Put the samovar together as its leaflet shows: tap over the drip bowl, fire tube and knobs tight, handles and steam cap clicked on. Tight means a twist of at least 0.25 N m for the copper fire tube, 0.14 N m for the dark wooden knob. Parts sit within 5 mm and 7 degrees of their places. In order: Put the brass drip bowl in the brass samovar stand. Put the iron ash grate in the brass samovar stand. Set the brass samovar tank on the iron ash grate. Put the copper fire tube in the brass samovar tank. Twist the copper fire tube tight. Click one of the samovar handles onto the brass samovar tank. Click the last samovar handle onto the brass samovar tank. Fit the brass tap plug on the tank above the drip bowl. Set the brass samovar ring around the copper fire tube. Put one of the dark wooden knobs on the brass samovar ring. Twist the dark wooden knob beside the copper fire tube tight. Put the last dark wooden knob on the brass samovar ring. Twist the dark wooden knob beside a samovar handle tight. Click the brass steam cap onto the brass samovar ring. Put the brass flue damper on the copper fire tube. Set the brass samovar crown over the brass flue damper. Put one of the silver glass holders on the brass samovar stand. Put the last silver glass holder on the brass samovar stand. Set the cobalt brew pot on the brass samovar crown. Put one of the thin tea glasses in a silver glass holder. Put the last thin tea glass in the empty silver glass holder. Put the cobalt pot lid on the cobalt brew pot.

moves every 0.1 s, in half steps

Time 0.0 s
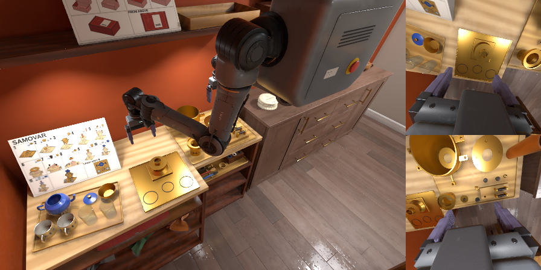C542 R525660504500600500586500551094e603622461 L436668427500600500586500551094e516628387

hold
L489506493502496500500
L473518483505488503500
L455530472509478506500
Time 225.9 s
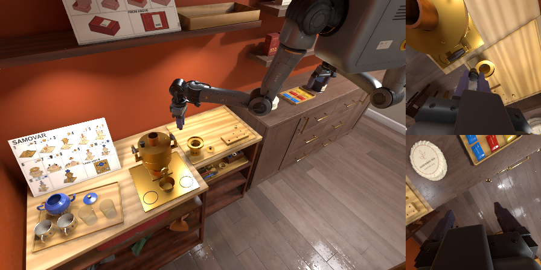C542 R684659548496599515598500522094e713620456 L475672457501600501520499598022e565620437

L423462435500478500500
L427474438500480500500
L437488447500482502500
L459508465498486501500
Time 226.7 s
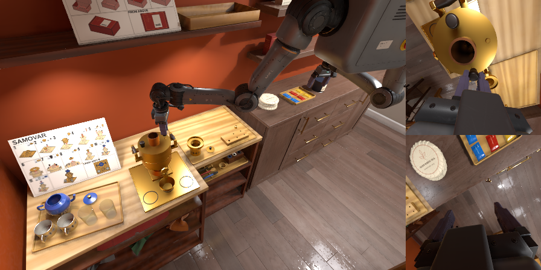C542 R684659548496599515598500522094e713620456 L459670443501600500502500600022e548614436

hold
hold
hold
L502502500
L502506500
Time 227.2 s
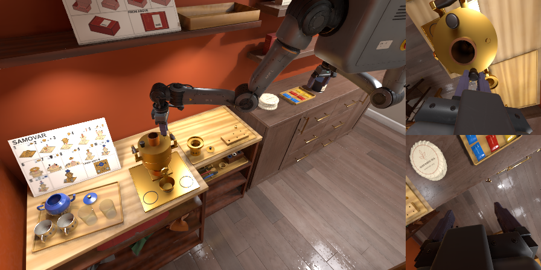C542 R684659548496599515598500522094e713620456 L459671443501600500503500600022e548614435

L504510499
L504510499502500499500
L502510500
L498508500
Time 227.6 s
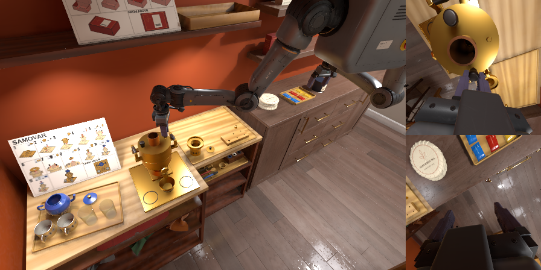C542 R684659548496599515598500522094e713620456 L459673443502600501503499600022e549614436

L498508500
L500510500
L500510500
L500510500
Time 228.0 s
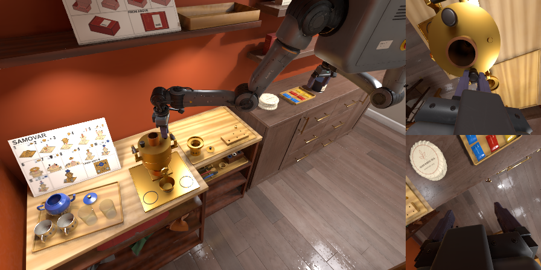C542 R684659548496599515598500522094e713620456 L459675443501600501503499600022e548614436

L500506500
hold
L500502500
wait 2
L500502500500514500500
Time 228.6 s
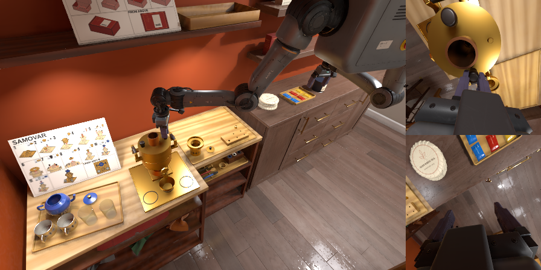C542 R684659548496599515598500522094e713620456 L459676443501600501504499600022e548614436

L500502500500532500500
L500502500500564500500
L500502500500592500500
L500502500500604500500
